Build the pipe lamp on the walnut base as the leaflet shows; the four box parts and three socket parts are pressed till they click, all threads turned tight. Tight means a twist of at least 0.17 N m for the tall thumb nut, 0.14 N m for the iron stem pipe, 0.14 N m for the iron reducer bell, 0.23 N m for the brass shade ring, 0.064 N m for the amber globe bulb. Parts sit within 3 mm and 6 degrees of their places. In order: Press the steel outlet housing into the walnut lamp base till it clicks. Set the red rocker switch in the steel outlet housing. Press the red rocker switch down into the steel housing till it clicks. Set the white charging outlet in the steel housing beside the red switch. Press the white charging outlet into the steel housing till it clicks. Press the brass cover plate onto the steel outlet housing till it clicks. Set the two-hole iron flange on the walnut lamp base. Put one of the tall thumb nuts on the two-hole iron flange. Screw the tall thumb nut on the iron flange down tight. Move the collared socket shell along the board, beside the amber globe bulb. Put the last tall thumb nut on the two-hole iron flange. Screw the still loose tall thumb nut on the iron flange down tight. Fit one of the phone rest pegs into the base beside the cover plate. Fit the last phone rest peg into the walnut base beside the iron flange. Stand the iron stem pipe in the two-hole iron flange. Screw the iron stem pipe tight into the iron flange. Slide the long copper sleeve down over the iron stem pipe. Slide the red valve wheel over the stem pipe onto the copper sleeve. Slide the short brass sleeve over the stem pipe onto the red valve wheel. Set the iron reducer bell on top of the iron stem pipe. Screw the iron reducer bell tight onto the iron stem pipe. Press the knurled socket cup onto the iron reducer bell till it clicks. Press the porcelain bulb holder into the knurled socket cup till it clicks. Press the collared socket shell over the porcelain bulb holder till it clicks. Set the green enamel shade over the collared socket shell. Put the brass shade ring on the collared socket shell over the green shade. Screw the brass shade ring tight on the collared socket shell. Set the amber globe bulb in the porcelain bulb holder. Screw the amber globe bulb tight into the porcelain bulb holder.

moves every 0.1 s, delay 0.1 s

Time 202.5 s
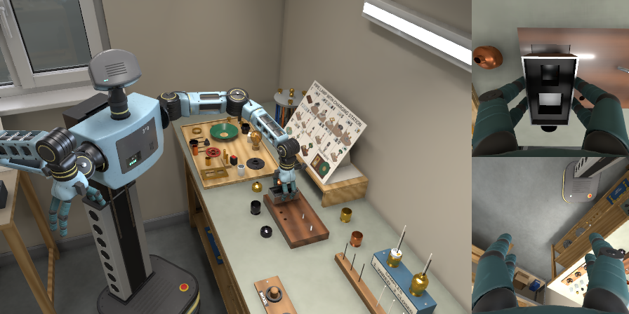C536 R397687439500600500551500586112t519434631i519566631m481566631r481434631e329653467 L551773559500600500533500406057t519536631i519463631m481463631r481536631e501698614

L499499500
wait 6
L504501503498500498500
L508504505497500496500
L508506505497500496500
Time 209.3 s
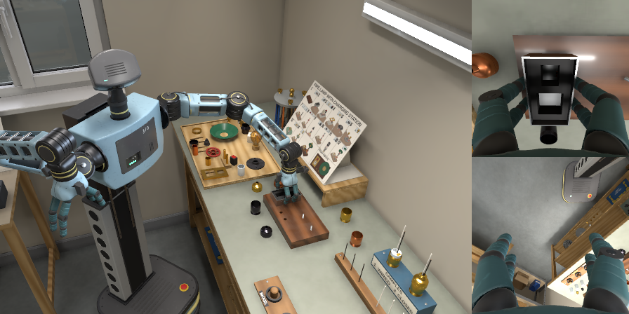C536 R397687439500600500551500586112t519434631i519566631m481566631r481434631e329652467 L554778560500600500533500406058t519537630i519462631m481462631r481537631e502700612

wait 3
Lt500472492i500543484m500543484r500457484
L499500501t500487498i500521496m500521496r500479496
L499502501t500501500i500499500m500499500r500501500
Lt500503500i500497500m500497500r500503500
Lt500504500i500496500m500496500r500504500
Lt500507500i500493500m500493500r500507500
Lt500507500i500494500m500494500r500507500
Lt500504500i500497500m500497500r500504500
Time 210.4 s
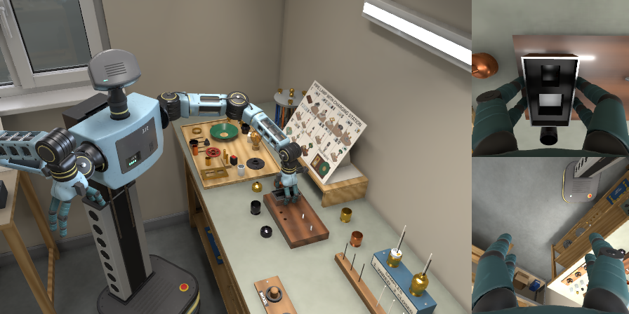C536 R397687439500600500551500586112t519434631i519566631m481566631r481434631e329652467 L554778560500600500533500406067t519541630i519458631m481458631r481541631e502701611

L499499501
hold
hold
L499495501
L499490501
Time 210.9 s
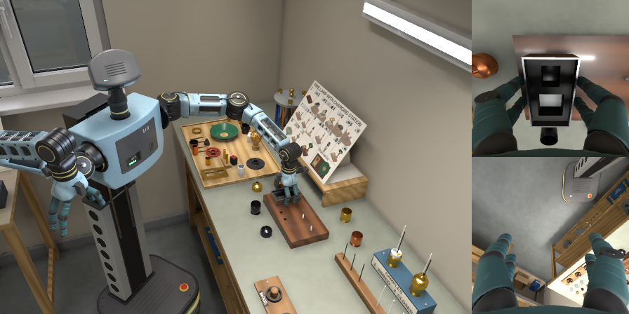C536 R397687439500600500551500586112t519434631i519566631m481566631r481434631e329652467 L554778560500600500533500406074t519545630i519455631m481455631r481545631e502701612

L499482501
L499477501
L499476501
L499477500
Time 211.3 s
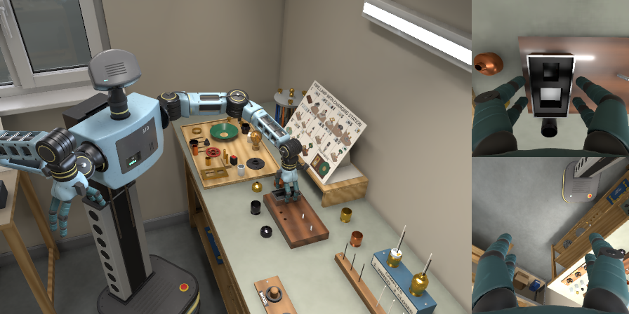C536 R397687439500600500551500586112t519434631i519566631m481566631r481434631e329652467 L554772560500600500533500406074t519545630i519455631m481455631r481545631e501698613

L499484500
hold
hold
hold
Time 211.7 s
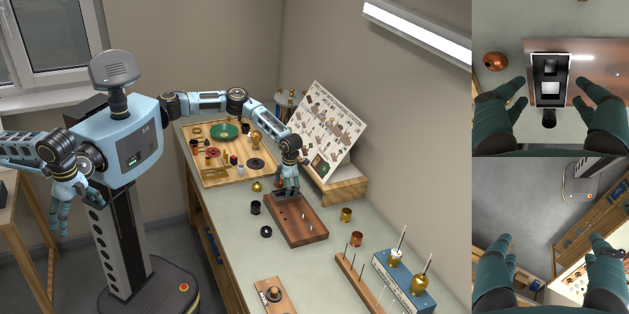C536 R397687439500600500551500586112t519434631i519566631m481566631r481434631e329652467 L554768560500600500533500406074t519545630i519455631m481455631r481545631e501697614

L499499501
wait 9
L495497506500496500500t500490500i500509500m500509500r500491500
L490496512500492500500t500487500i500512500m500512500r500487500
L482495523499484500500t500487500i500512500m500512500
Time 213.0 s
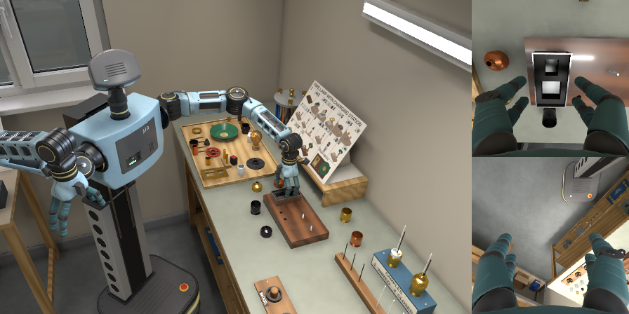C536 R397687439500600500551500586112t519434631i519566631m481566631r481434631e329652467 L553767561500600500535500406066t519541631i519459631m481459631r481542631e501696614

L474496533499476500500t500488500i500512500m500512500r500488500
L465497544500466500500t500497500i500506499m500506499r500494499
L459498552500458500500t500487497i500521495m500521495r500479495
L456498556501453500500t500498500i500504500m500504500r500497500
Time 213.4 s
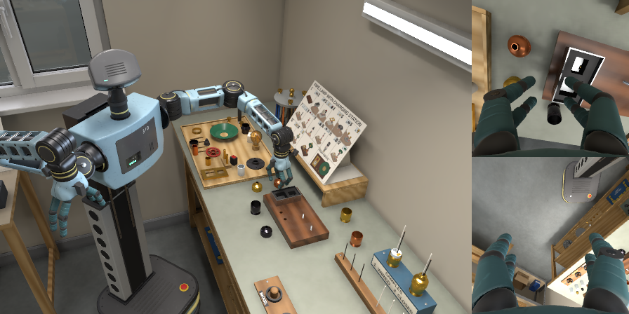C536 R397687439500600500551500586112t519434631i519566631m481566631r481434631e329652467 L543766574501600500565499424038t519528630i519473630m481473630r481527630e495695632

L455498557501450500500t500486497i500520495m500520495r500480495
L455498556501448501500t500502502i500495502m500495502r500505502
L455498555501448501500
L455498555501448501500
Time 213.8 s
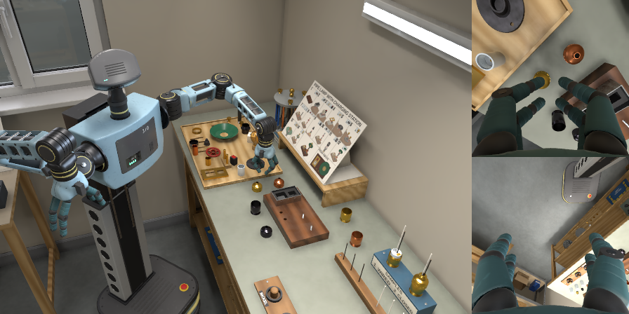C536 R397687439500600500551500586112t519434631i519566631m481566631r481434631e329652467 L529766593501600501596499472027t519523630i519480630m481480630r481521630e480696650

L456498555502448501500
L456498555502449501500e440505534
L456498555502451502500t500501500e438508529
L458499551501456502500
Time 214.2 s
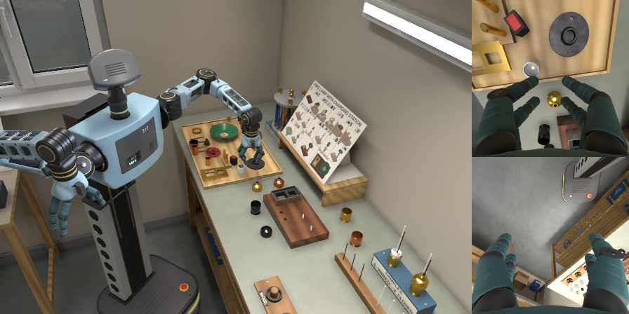C536 R397687439500600500551500586112t519434631i519566631m481566631r481434631e329652467 L515765611500600503596499529034t519525631i519475631m481475631r481525631e461698662

L463502546501462502500
L472508535501470502500
L481515524502477502500
L490519512502486501500
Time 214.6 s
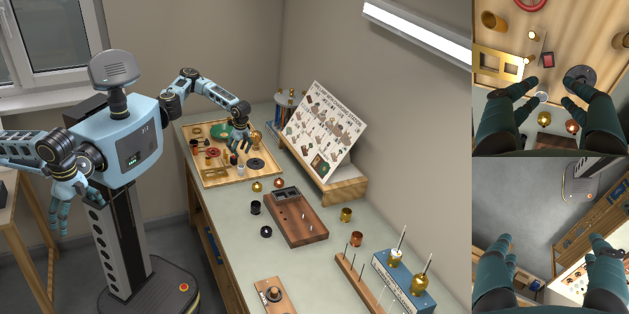C536 R397687439500600500551500586112t519434631i519566631m481566631r481434631e329653467 L505766623498600503579500561035t519526631i519475631m481475631r481525631e447699666

L496519505
L499513502
hold
hold
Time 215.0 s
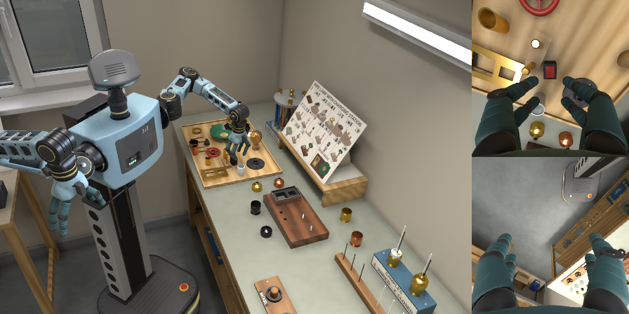C536 R397687439500600500551500586112t519434631i519566631m481566631r481434631e329653467 L503772625497600504574500568035t519526631i519475631m481475631r481525631e445698667

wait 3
L500500499
L500500498
hold
hold
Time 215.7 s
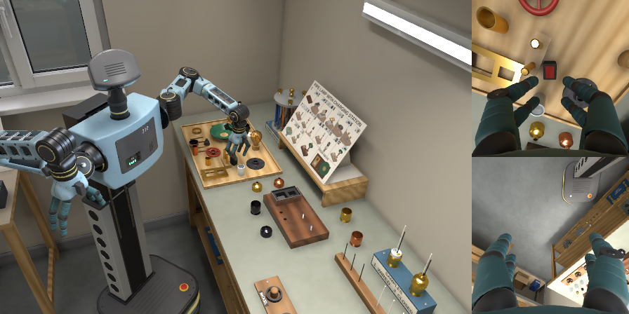C536 R397687439500600500551500586112t519434631i519566631m481566631r481434631e329653467 L503772625497600504574499568035t519526631i519475631m481475631r481525631e446698667

hold
L500508499500500501500t500499500e502504500
L500516498499499501500t500494498i500509498m500509498r500491498
L500521498t500497500i500502500m500502500r500498500
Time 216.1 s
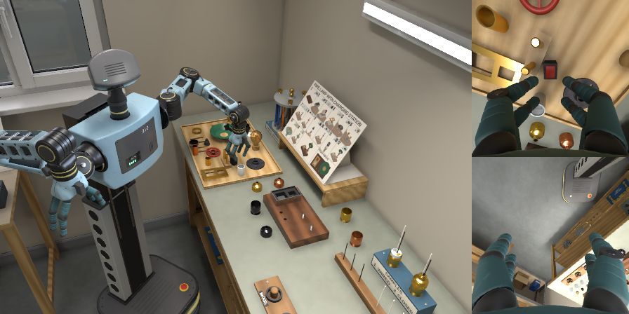C536 R397687439500600500551500586112t519434631i519566631m481566631r481434631e329652467 L503774624496600504574500568032t519524631i519476631m481476631r481524631e447699666

L500521499t500492498i500512497m500512497r500488497
L500515500t500501501i500498501m500498501r500502501
L499510500
Li500495502
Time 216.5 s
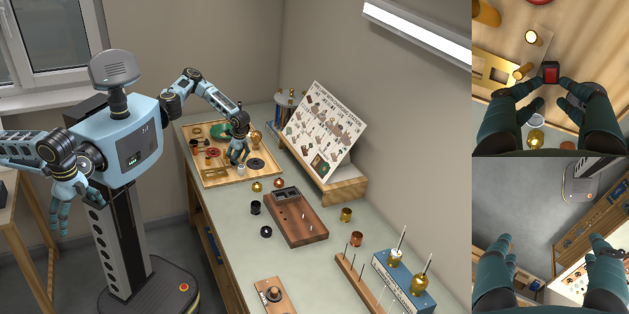C536 R397687439500600500551500586112t519434631i519566631m481566631r481434631e329652467 L504780624496600503573501568024t519521630i519481630m481481630r481519630e449699666

Li500497501
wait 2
Lt500489500i500511500m500511500r500489500
Lt500494499i500509498m500508498r500492498
Lt500496500i500505500m500504500r500496500
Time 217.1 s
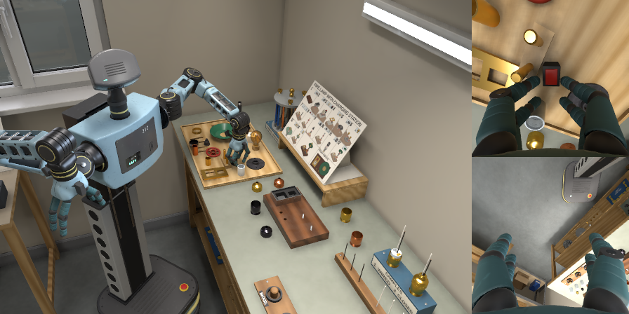C536 R397687439500600500551500586112t519434631i519566631m481566631r481434631e329652467 L504781624496600503573501568022t519518631i519480632m481481631r481519631e449699666

Li500500499m500505500r500495500
Lt500499500m500503501r500497501
Lm500504500r500496500
Lt500492497i500513496m500508496r500492496
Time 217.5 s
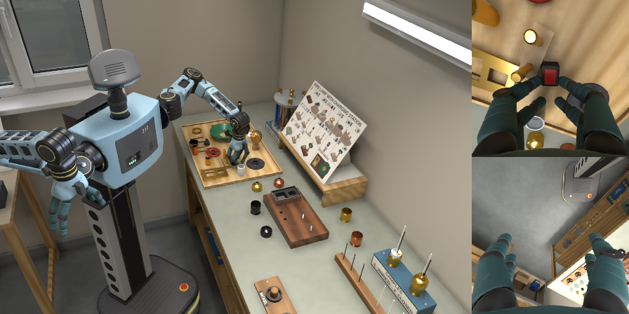C536 R397687439500600500551500586112t519434631i519566631m481566631r481434631e329652467 L504781624496600503573501568022t519518632i519480631m481487631r481514631e449699666

Lt500484493i500526489m500520489r500480489
Lt500477489i500536481m500529482r500471482
Lm500523485r500477485
Lt500478489
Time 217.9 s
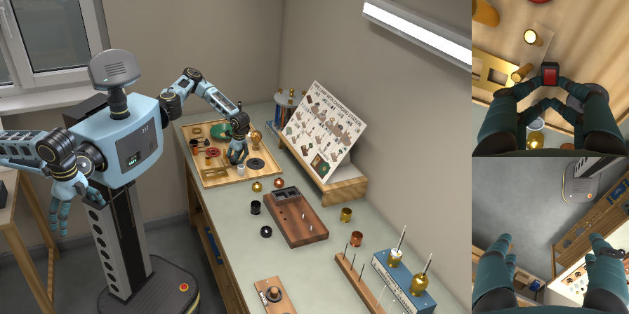C536 R397687439500600500551500586112t519434631i519566631m481566631r481434631e329652467 L504781624496600503573501568017t519516630i519482631m481495627r481505627e449699666

L500499500
L500495500
L500487500
L499475500
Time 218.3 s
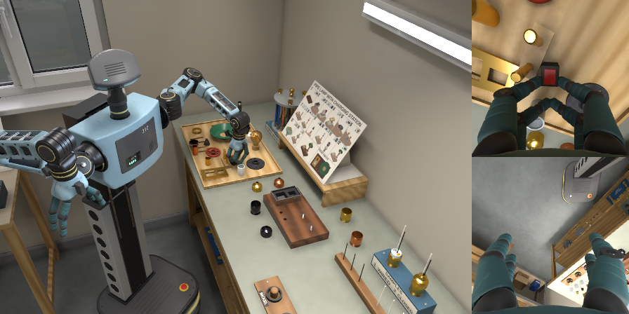C536 R397687439500600500551500586112t519434631i519566631m481566631r481434631e329652467 L504780624496600503573501568017t519516630i519482631m481495627r481505627e449699666

L499463500
L504455494500507500500e497502500
L513451483500520500500e513502497
L525459468500533500500e536500491
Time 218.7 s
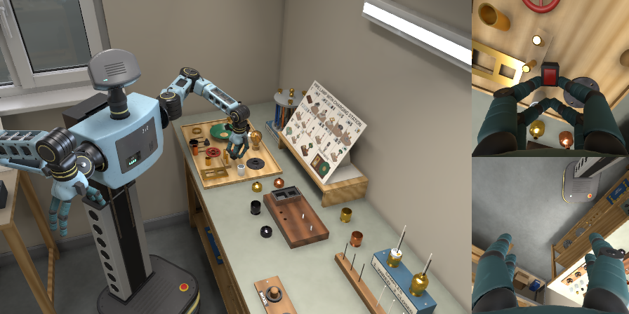C536 R397687439500600500551500586112t519434631i519566631m481566631r481434631e329652467 L504768623496600503575501566017t519516630i519482631m481495627r481505627e447699666

L536474454501544500500e557495483
L543489445501549500500e568493474
L546497441500552500500
L545500441500552499500
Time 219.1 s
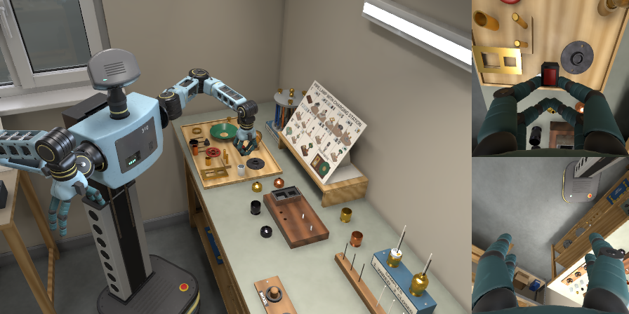C536 R397687439500600500551500586112t519434631i519566631m481566631r481434631e329652467 L516760609498600505597501523017t519516630i519482631m481495627r481505627e467697659

L543501442499552499500
L542501443499552499500
L543501444499553499500
L543501444499552499500
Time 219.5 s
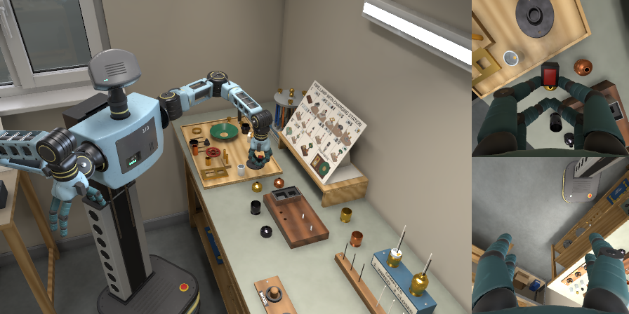C536 R397687439500600500551500586112t519434631i519566631m481566631r481434631e329652467 L529760592500600505596501471017t519516630i519482631m481495627r481505627e482695649

L543501444499550499500
L541501447499545499500e531497445
L537500451499540498500
L531501459499533498500
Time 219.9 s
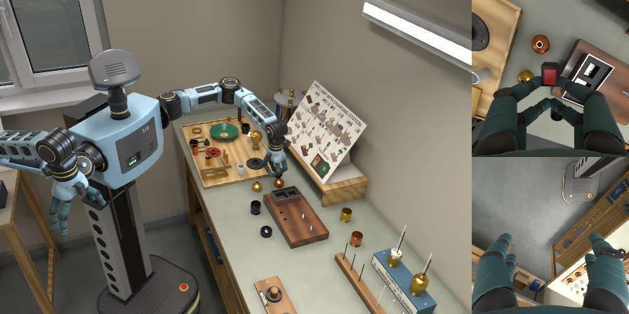C536 R397687439500600500551500586112t519434631i519566631m481566631r481434631e329652467 L544761574502600504565501424017t519516630i519482631m481495627r481505627e495694631

L525503467499526498500
L518507478499518499500
L510511488
L504512496
